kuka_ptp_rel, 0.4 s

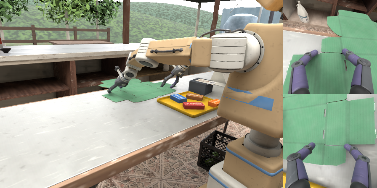R joints 96 -9 -130 34 -34 23 -122, 640 -36 828, 42 31 -85, 20 -95 -25, 81, tips 0 -49 146, 0 48 147. L joints 88 15 -117 40 -26 -10 -131, 731 284 822, 76 2 -65, 19 -96 19, 67, tips 0 42 146, 0 -41 146. Torso joints 413. Base. Camera -308 762 1183, 80 -51 -32, -53 -85 4

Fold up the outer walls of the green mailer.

R: PTP_REL {A1 0.72, A2 -0.36, A3 -0.28, A4 0.13, A5 -0.64, A6 -0.29, A7 0.09}
R: GRIP(80.5)
R: SET_index({index_x 0.0, index_y 1.1, index_z 0.1})
L: PTP_REL {A1 0.56, A2 0.18, A3 -0.08, A4 0.81, A5 -0.02, A6 -0.62, A7 -0.07}
L: GRIP(74.2)
SET_base({forward -2.5, left 12.6, turn_left 0.05})
